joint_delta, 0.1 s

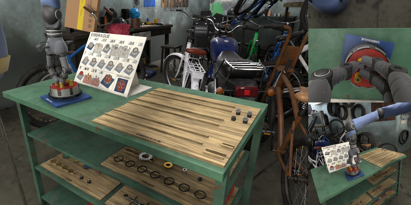R joints 85 7 -101 90 -78 -6 106, 712 141 109, 1 1 -100, 40 92 1, 2, tips 0 -13 176, 15 13 177, -15 11 177. Torso joints 791. Base. Camera -170 -511 403, 90 24 -37, 25 -97 0

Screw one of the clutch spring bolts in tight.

R480501524499477479752498t500503499i500499499m500498500 B500500500
